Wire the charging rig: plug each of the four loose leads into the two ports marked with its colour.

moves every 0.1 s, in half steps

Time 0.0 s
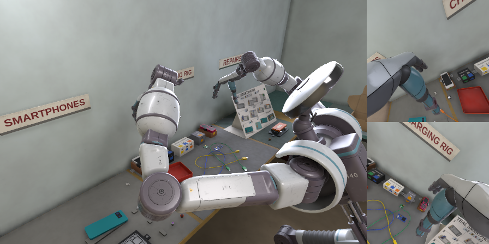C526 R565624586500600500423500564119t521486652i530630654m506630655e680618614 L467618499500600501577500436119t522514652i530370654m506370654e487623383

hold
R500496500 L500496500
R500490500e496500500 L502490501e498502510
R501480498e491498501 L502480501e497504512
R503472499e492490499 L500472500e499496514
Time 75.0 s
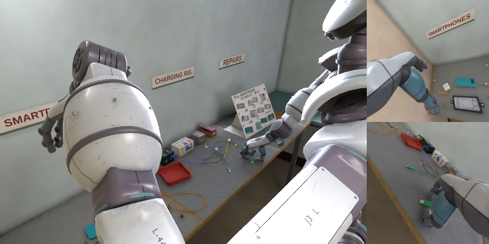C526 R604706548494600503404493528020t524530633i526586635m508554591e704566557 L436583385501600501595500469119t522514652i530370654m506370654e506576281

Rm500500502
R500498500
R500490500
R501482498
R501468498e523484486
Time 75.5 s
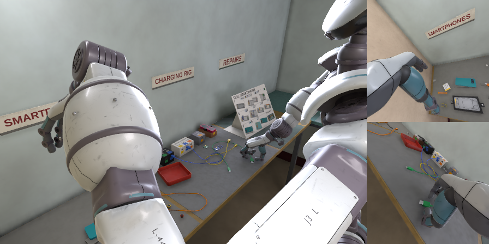C526 R604704548494600503404493528019t524530633i526586635m508554593e706565556 L436583386501600501595500469119t522514652i530370654m506370654e506576281

R500458500e526478484
R500462500e520476488
R500476500e514484493
R499486502e506490496
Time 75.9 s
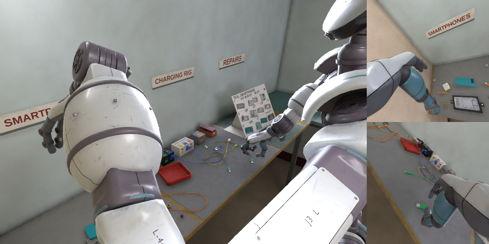C526 R604697548494600503404493528019t524531633i526586635m508554593e710561554 L437583385501600501595499469119t522514652i530370654m506370654e506576281

hold
hold
hold
hold
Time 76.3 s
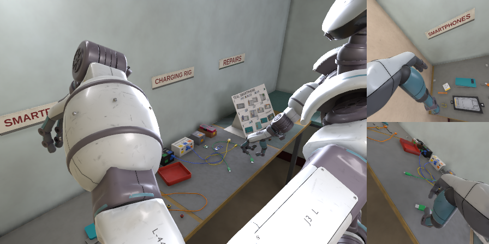C526 R604696548493600503404493528019t524531633i526586635m508554593e710561554 L436583386501600501595500469119t522514652i530370654m506370654e506576281

hold
Re494496504
Re486494507
hold
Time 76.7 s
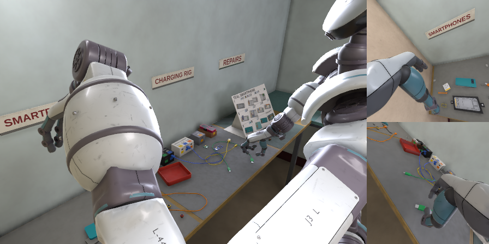C526 R604696548494600503404493528019t524531633i526586635m508554593e709560555 L437583385501600501595500469119t522514652i530370654m506370654e506576281

Re486494507
R497498501
Re486490509
R500500500
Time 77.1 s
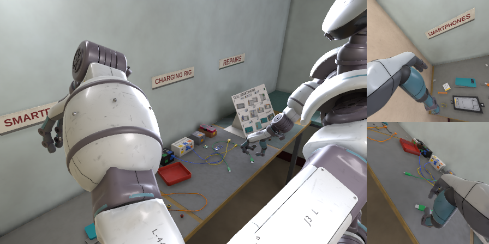C526 R604696549493600503404493528019t524531633i526586635m508554593e707558556 L437583385501600501595500469119t522514652i530370654m506370654e506576281

Re491490507
hold
Re491490507
hold
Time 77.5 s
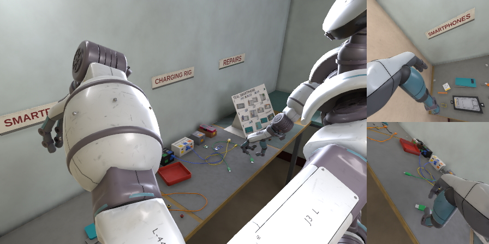C526 R604696549493600503404493528019t524531633i526586635m508554593e705557557 L437583385501600501595500469119t522514652i530370654m506370654e506576281

Re491494505
Re491494505
hold
Re489492506
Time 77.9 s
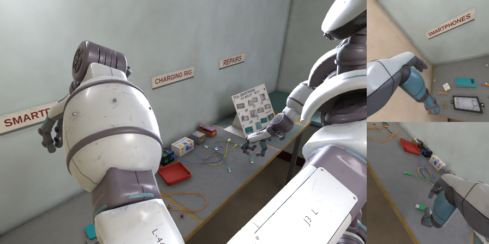C526 R604696548494600503404493528019t524531633i526586635m508554593e703556558 L436583385501600501595500469119t522514652i530370654m506370654e506576281

R500500500
hold
Re491494505
hold
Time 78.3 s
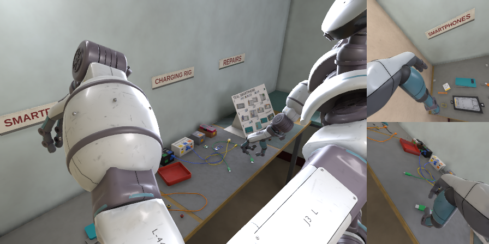C526 R604696549493600503404493528019t524531633i526586635m508554593e702555559 L437583385501600501595500469119t522514652i530370654m506370654e506576281

Re489494506
hold
Re489492506
hold
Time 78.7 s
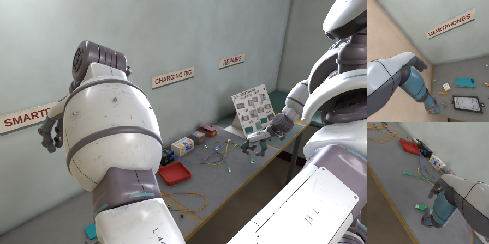C526 R604696549493600503404493528019t524531633i526586635m508554593e700554560 L436583385501600501595500469119t522514652i530370654m506370654e506576281

hold
Re491494505
hold
Re489494506
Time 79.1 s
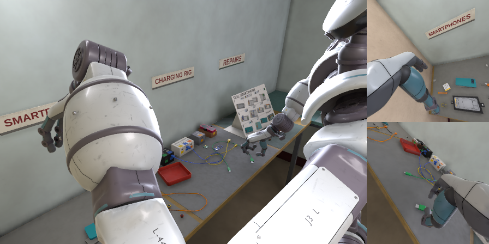C526 R604696548494600503404493528019t524531633i526586635m508554593e698552561 L437583385501600501595500469119t522514652i530370654m506370654e506576281

hold
Re489494506
hold
Re489494506
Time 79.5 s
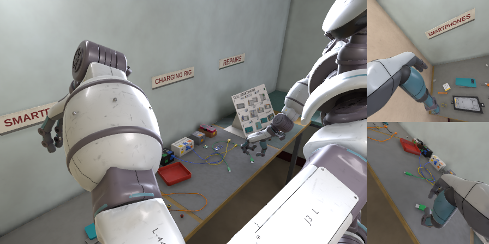C526 R604696548494600503404493528019t524531633i526586635m508554593e696551562 L436583385501600501595500469119t522514652i530370654m506370654e506576281

Re486494507
hold
Re489494506
R500500500e484492509
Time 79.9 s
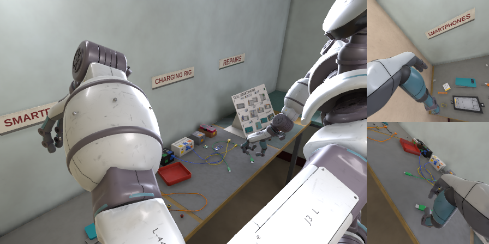C526 R604696548494600503404493528019t524531633i526586635m508554593e694550563 L436583385501600501595500469119t522514652i530370654m506370654e506576281

Re484492507
Re486494507
hold
Re486492509
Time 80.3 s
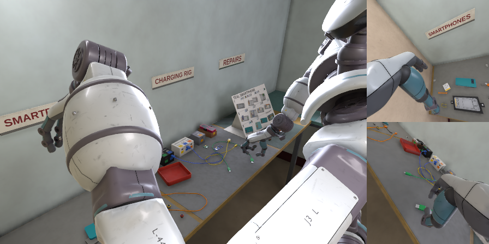C526 R604696548493600503404493528019t524531633i526586635m508554593e691549564 L436583385501600501595500469119t522514652i530370654m506370654e506576281

Re484492509
Re480490512
Re481490510
Re478490511
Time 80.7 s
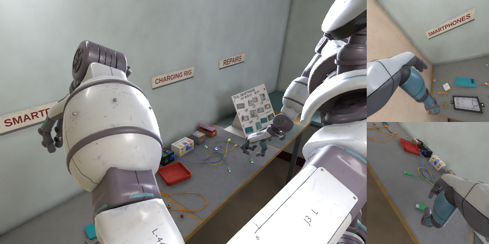C526 R604696548494600503404493527019t524531633i526586635m508554593e687547565 L436583385501600501595500469119t522514652i530370654m506370654e506576281

R502500501e477490508
Re475490507 Le500502500
Re473488509 Le502500501
Re471486508
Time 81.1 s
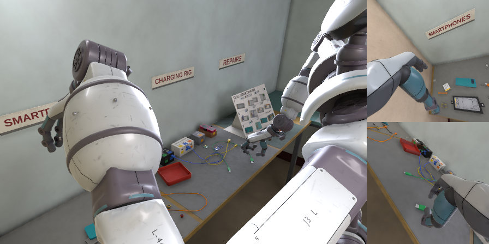C526 R603696549493600504404492527019t524531633i526586635m508554593e682545567 L436582385500600501595500469119t522514652i530370654m506370654e506577282

Re471490508
Re464490509
Re464486509
Re455488510
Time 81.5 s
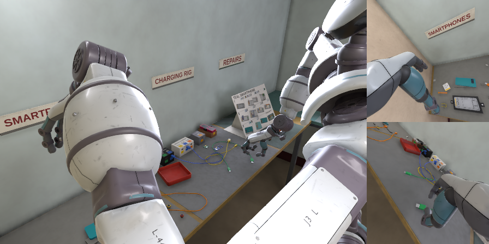C526 R604696548493600503404493527019t524531633i526586635m508554593e676542569 L436583386501600501595500469119t522514652i530370654m506370654e506577282

Re455484510
Re453486509
R499498504502502501500e463490507
R497494507506502502500e481492503
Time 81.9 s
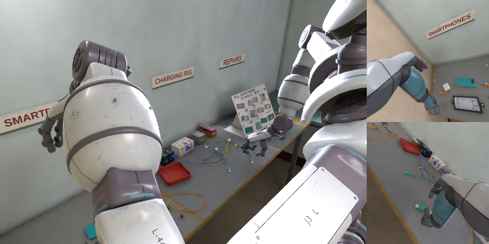C526 R603696549493600504404492528019t524531633i526586635m508554593e667540570 L436583385501600501595500469119t522514652i530370654m506370654e506576282

R493486517512504507500e496498500
R490478526520506510500
R488478530523514513500
R487480527521524513500
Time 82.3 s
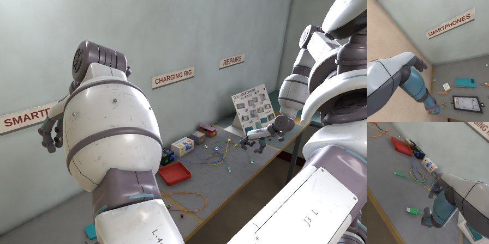C526 R601692554487598516406483531019t524531633i526586635m508554593e667540570 L436583385501600501595500469119t522514652i530370654m506370654e506577282

R492484520518534514500e543542496
R494486515516536515500e552552493
R497490507513538516500e567566488
R499492504509538516500
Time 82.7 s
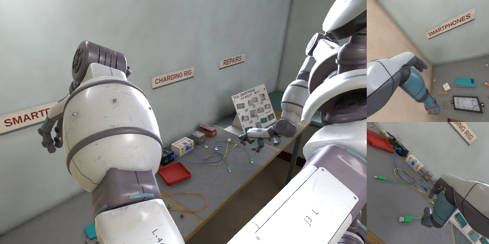C526 R599689557483594529419470550019t524531633i526586635m508554593e677549569 L436583385501600501595500469119t522514652i530370654m506370654e506576282

R498492506507538516500
R497492507505538515500
R494492509502538516500
R493492512499538514500e579590454
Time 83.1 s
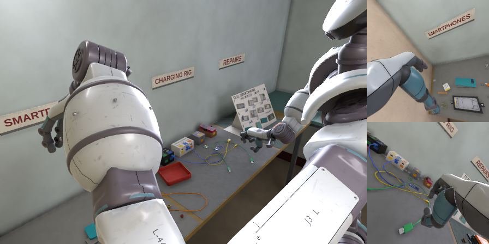C526 R599687559482591537441460570019t524531633i526586635m508554593e695566562 L437583385501600501595500469119t522514652i530370654m506370654e506576282

R491492518497540514500e566590453
R490492520497540514500
R487492523497538514500
R488494523495538513500
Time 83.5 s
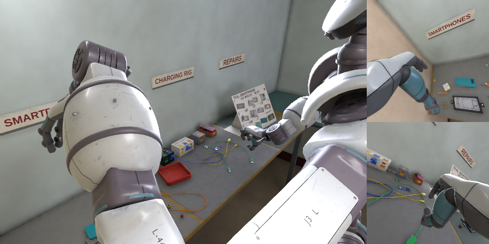C526 R597685564484591538466459585019t524531633i526586635m508554593e706584553 L436583385501600501595500469119t522514652i530370654m506370654e506576282

R487496527495538513500
R487496527497538514500
R486496529497540514500
R487496527495540513500e491586464
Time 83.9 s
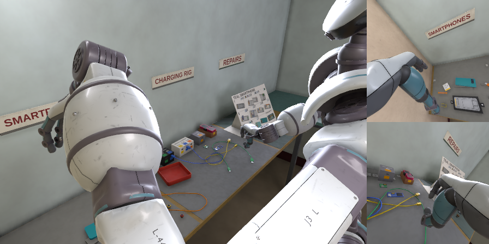C526 R594685569486591539495460592019t524531633i526586635m508554593e709603544 L437583385501600501595500469119t522514652i530370654m506370654e506576282

R486498529495538513500
R486498529495538513500
R486500529495540513500
R486500529495540513500
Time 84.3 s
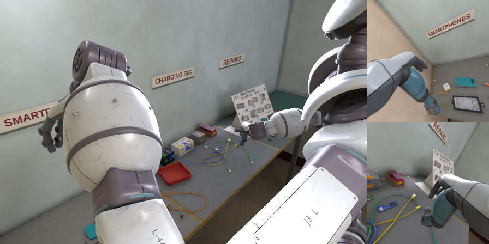C526 R591685575488592538524465591019t524531633i526586635m508554593e705620537 L436583385501600501595500469119t522514652i530370654m506370654e506576282

R486500529497538514500e457572472
R486500529497538512500e453566477
R486502529496538511500e449564477
R486504529495540513500e445562476
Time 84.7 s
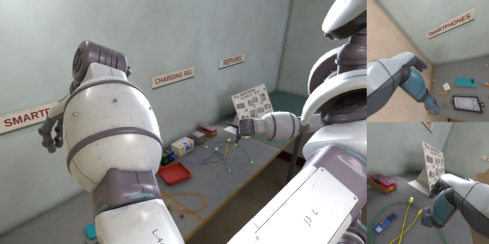C526 R589685580490592538550472582019t524531633i526586635m508554593e696634531 L436583385501600501595500469119t522514652i530370654m506370654e506577282

R486504529495540513500
R486502529495540513500
R488504525495538513500
R486504525495538513500
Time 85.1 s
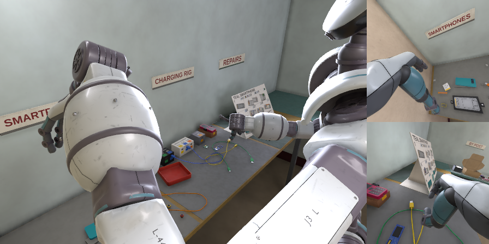C526 R586685586491593537573481566019t524531633i526586635m508554593e684645526 L436583385501600501595500469119t522514652i530370654m506370654e506576282

R487506523496534511500
R488504519496530509500e437552464
R491504516497526507500e428570432
R492506514495526507500e409584405
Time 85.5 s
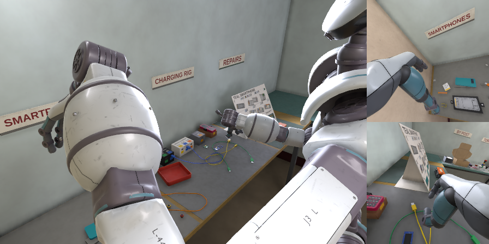C526 R584687589492593535585488551019t524531633i526586635m508554593e671656518 L436583386501600501595500469119t522514652i530370654m506370654e506577282

R491504516495526507500e391578400
R491506516495528507500e380564407
R491508518494532504500e360552414
R489508522492536503500e339534423
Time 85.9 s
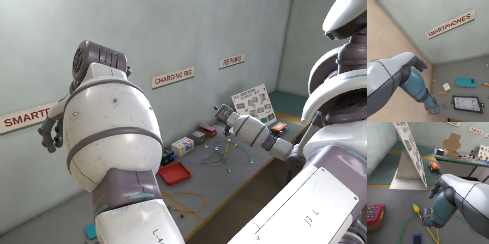C526 R582688593494595530595496531019t524531633i526586635m508554593e647669499 L437583385501600501595500469119t522514652i530370654m506370654e506576282

R492510520488538504500e330516436
R492508520486538503500e333494455
R494510519487540501500e341478471
R494510519487540499500e352464488
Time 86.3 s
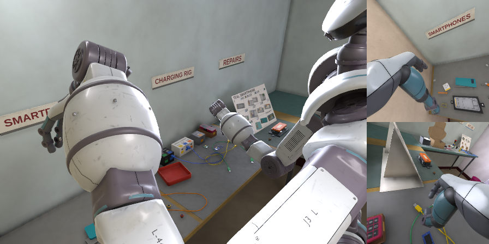C526 R580690596498598521600501505019t524531633i526586635m508554593e614670489 L436583385501600501595500469119t522514652i530370654m506370654e506577282

R497510518486538499500e364452501
R499510519486538499500e376444513
R499510519486538497500e384436525
R500514517485538494500e398430534
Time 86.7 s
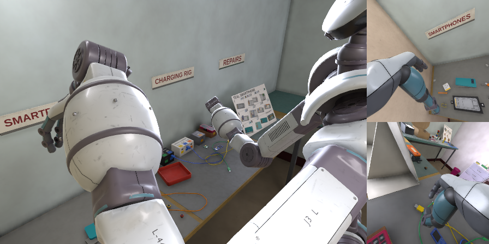C526 R580692599502600510598500479019t524531633i526586635m508554593e589659491 L436583385501600501595500469119t522514652i530370654m506370654e506576282

R499516514483534493500e415430541
R497516512485528494500e433432544
R499514508488520493500e455448536
R500508506493514495500e472464527
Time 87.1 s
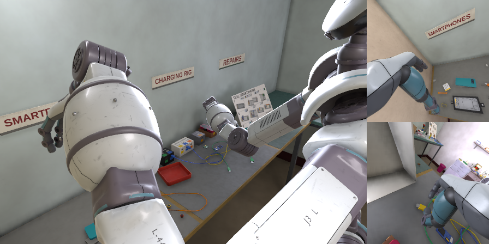C526 R579695600506600499593494463019t524531633i526586635m508554593e574646499 L436583386501600501595500469119t522514652i530370654m506370654e506576282

R501504503497508497500e488482514
R502500501498502499500
hold
hold
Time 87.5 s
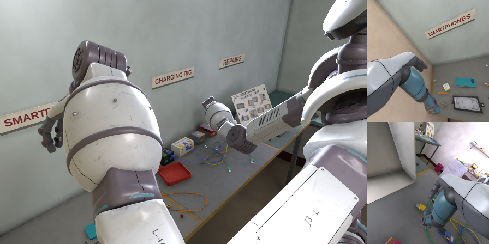C526 R579696600508600497591492460019t524531633i526586635m508554593e573643501 L436583385501600501595500469119t522514652i530370654m506370654e506576282

hold
R500508500t500502500i500497500e493498497
R498516499t500504500i500495500e487494495
R497528497500498500500t500504500i500495500e486492492
R496536499502496501500t500503500e492496493
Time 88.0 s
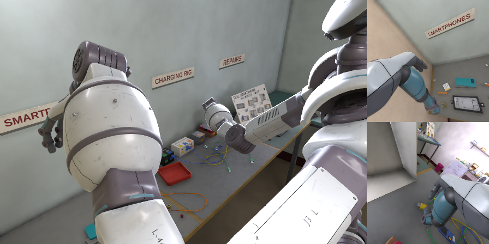C526 R579698600507600497592492461013t524534633i526582635m508554593e571643500 L436583385501600501595500469119t522514652i530370654m506370654e506577282

R496538499t500502500
R501534498t500499499i500498499
R500524500t500504497i501493497m500500497
R500518500t500501500i500500501m500500501
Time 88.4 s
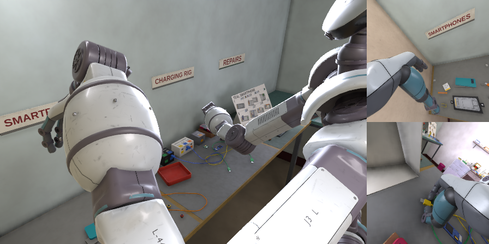C526 R579705600507600498592493462010t524536632i526578634m508554592e571643500 L436583385501600501595500469119t522514652i530370654m506370654e506576282

Rt500503500i500498500m500500499
R501506498t500499502i500503501m500500502
Ri500503501m500500501
Rt499497503
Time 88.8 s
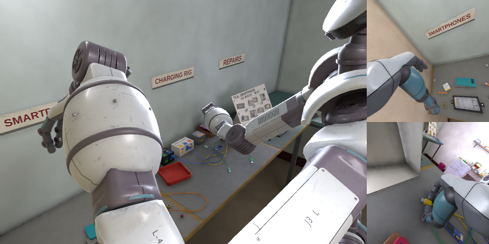C526 R579706600507600499592493462008t524538632i526579635m508554593e571643500 L436583385501600501595500469119t522514652i530370654m506370654e506576282

hold
Rt500502502i500497501
Rt500504501i500495500
Ri500495500
Ri501495500
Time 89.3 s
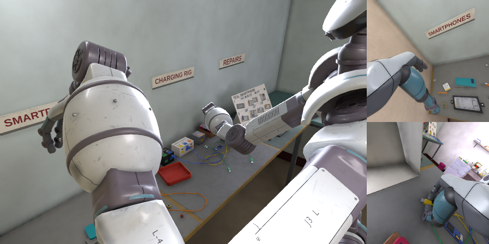C526 R579705600507600499592493462004t524540633i526576635m508554593e571643500 L436583385501600501595500469119t522514652i530370654m506370654e506576282

Rt500498501i500499500
Rt500500499i500498499m500500498
Rt500502499i500497498m500499496
Rt501503499i501496498
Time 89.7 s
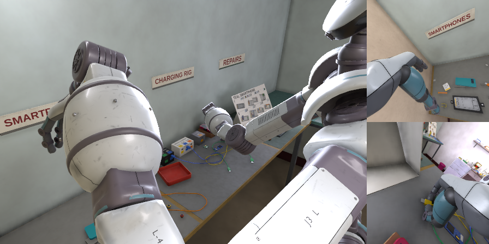C526 R579706600507600499592493462003t524540632i527574635m508554591e571643500 L437583385501600501595500469119t522514652i530370654m506370654e506576282

Rt501505500i501495499m500500496
Rt501504500m500500496
Rm500500496
Rt500505499m500500496
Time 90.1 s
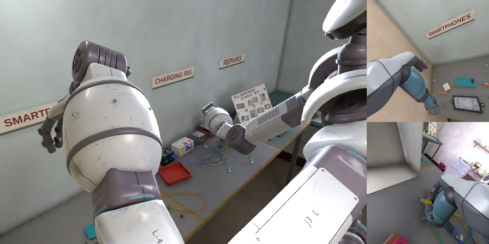C526 R579706600507600499592493462002t524541632i527573635m509554586e571643500 L436583385501600501595500469119t522514652i530370654m506370654e506576282

Rm500500496
hold
Rt501505499m500501497
hold
hold
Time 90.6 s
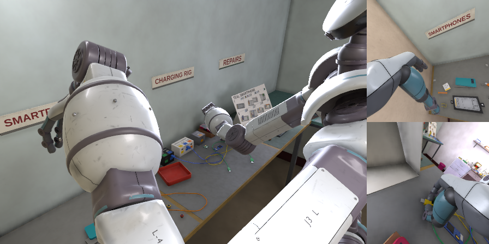C526 R579706600507600499592493462003t524541632i527573635m509555580e571643500 L436583385501600501595500469119t522514652i530370654m506370654e506576282

Rm500501498
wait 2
R501504498
R501496498
R501482498
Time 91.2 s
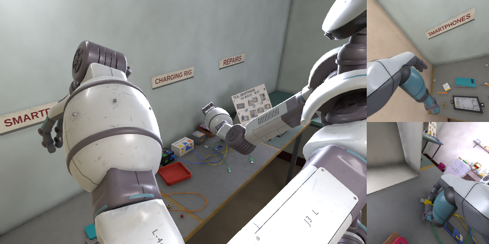C526 R579705600507600498592493462003t524541632i527574635m509556579e571643499 L436583385501600501595500469119t522514652i530370654m506370654e506576282

R500462500e486490497
R500454500e480484496
R500462500e484486498
R503478499
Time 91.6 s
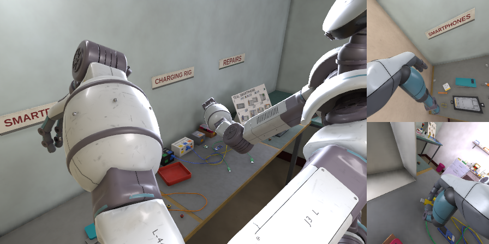C526 R579697600507600498592493462003t524541633i527574636m509556579e568641498 L436583385501600501595500469119t522514652i530370654m506370654e506576282

hold
R500498500
hold
R500500500
hold
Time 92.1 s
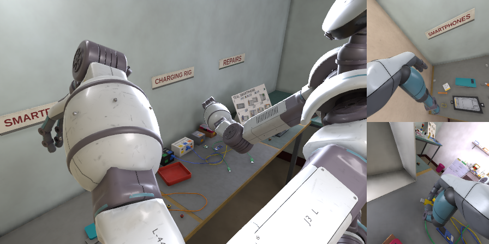C526 R579696600507600498592493462003t524541633i527574636m509556579e568641498 L437583386501600501595500469119t522514652i530370654m506370654e506576282

R501496498500498500500t501507497i501492496m500500501
R498486495500496500500t501509496i501490495e504510491
R492470488500490500500e512520481
R487448478500484500500t501510496i502490495m500500499e516530470
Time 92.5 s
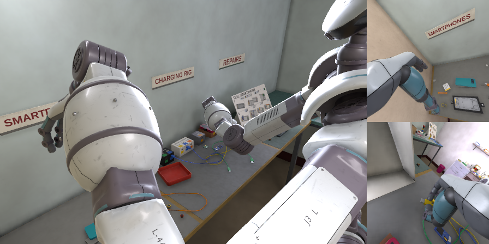C526 R578694599507600498593493465003t524541632i527573635m509556579e569643497 L436583386501600501595500469119t522514652i530370654m506370654e506577282

R478426468500476500500
R470416456500470500500
R456416444500466500500
R443424432500464500500
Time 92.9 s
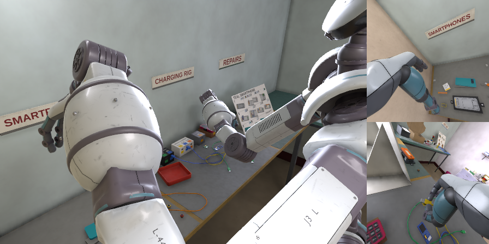C526 R572678591507600500598494483002t524541632i527573635m509555578e568647485 L437583385501600501595500469119t522514652i530370654m506370654e506576282

R435438426500464500500
R430450422500466500500
R425460423500466500500e493508422
R419476422500464500500e505514429
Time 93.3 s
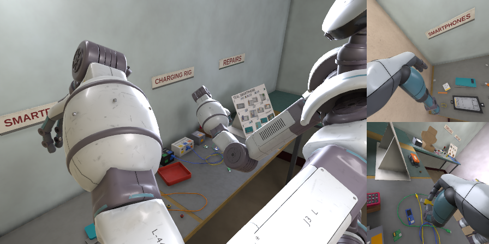C526 R558666576506600503600494508002t524541632i527573635m509555578e565649468 L436583385501600501595500469119t522514652i530370654m506370654e506576282

R415494423500464500500e515520435
R411512426497464501500e522526444
R412526430499466502500e530528456
R411540436499466502500e540532471
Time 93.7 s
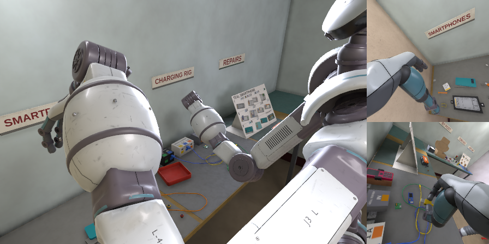C526 R541667560505600504594494533002t524541632i527573635m509555578e570654457 L436583385501600501595500469119t522514652i530370654m506370654e506577282

R415552444499466502500e549534485
R419568455499464502500e558538506
R425582466499464504500e563540525
R432590477499466504500e566538544
